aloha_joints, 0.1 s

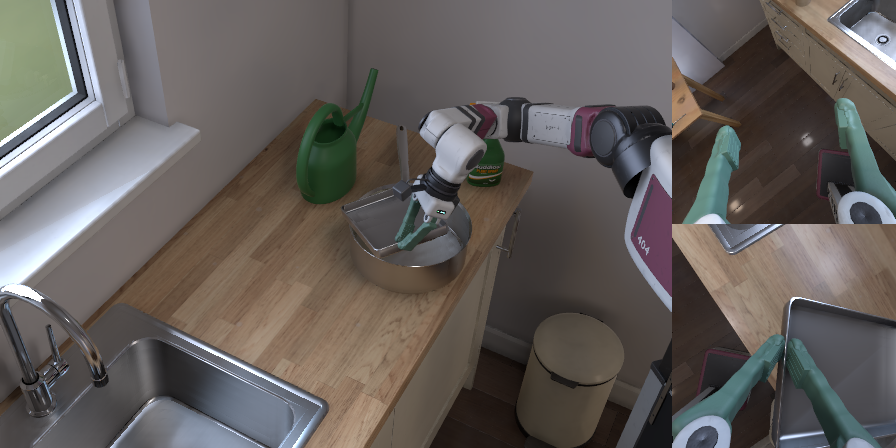R joints 10 62 120 -122 89 32, 405 -312 218, 44 3 -90, -3 -100 -5, 2. L joints 59 139 133 -55 86 60, 241 276 539, 63 25 -73, 32 -95 -4, 100. Torso joints 938. Camera 824 693 1267, -20 -70 -68, -96 27 1
[1.029, 2.418, 2.323, -0.954, 1.494, 1.042, 1.00, 0.176, 1.076, 2.101, -2.124, 1.548, 0.556, 0.02, 0.938]

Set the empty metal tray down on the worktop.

[1.035, 2.414, 2.325, -0.954, 1.499, 1.044, 1.00, 0.228, 0.924, 2.084, -2.330, 1.597, 0.385, 0.00, 0.938]
